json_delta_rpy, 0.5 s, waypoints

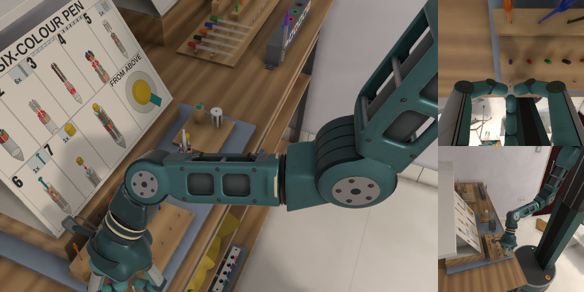R 438 174 52, 0 -1 -100, -44 -90 0, 12, tips 0 -15 136, 12 7 136, -13 7 137. Base. Camera 146 419 760, 32 -61 -73, -89 -46 0

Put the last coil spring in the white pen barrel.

{"arm": {"position": {"x": 0.0, "y": 0.6, "z": -12.1}, "rotation": {"roll": 0.3, "pitch": -0.1, "yaw": 0.1}, "thumb": {"thumb_x": 0.0, "thumb_y": -0.1, "thumb_z": 0.1}, "index": {"index_x": 0.2, "index_y": 0.2, "index_z": -0.6}, "middle": {"middle_x": -0.1, "middle_y": 0.1, "middle_z": -0.1}}}
